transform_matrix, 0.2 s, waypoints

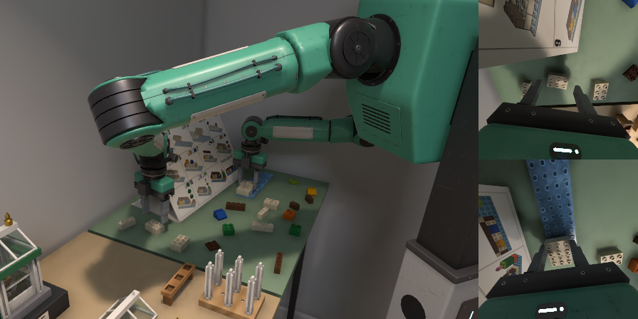R 542 189 33, 0 0 -100, -72 -70 0, 47. L 386 545 53, 0 -1 -100, -84 -54 1, 66. Base. Camera -521 694 608, 85 -37 -38, -37 -93 7
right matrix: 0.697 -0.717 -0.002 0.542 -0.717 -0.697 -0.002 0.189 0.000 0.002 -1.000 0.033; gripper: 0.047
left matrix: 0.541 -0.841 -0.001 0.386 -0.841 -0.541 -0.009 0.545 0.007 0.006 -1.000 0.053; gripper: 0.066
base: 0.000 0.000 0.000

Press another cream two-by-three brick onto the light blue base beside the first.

right matrix: 0.697 -0.717 0.000 0.543 -0.717 -0.697 -0.003 0.191 0.002 0.002 -1.000 0.027; gripper: 0.037
left matrix: 0.541 -0.841 -0.001 0.385 -0.841 -0.541 -0.010 0.545 0.008 0.006 -1.000 0.053
